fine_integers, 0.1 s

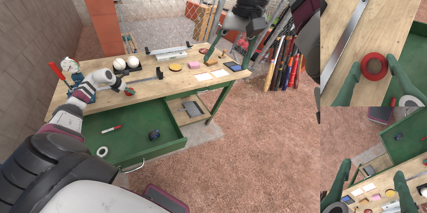R 528 6 519, 0 0 -100, 0 100 0, 100. L 537 470 198, 54 -9 -84, -15 -99 1, 60. Camera 120 35 708, 58 29 -77, 45 -89 0
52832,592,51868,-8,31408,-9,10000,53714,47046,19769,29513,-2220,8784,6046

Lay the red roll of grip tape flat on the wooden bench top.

52717,540,51893,-13,31418,-5,10000,54713,47301,17941,29700,-1897,8888,5070
